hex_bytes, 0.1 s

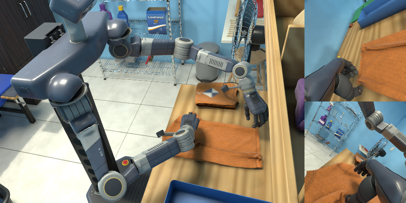R 55 879 808, 9 91 41, 22 -42 88, 70, tips 15 5 125, 21 89 126, 4 89 125, -12 90 122, -27 88 109. L 339 856 795, 5 100 2, -35 0 94, 34, tips 15 -23 124, 21 -71 125, 4 -71 125, -12 -72 121, -28 -74 109. Base. Camera 922, -8 65 76, 99 12 0

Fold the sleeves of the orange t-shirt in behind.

7F983181380080080047E800800800800800800800800800800800800800800800800800800800800800A68800800800800800800800800800800800800800800800800800800
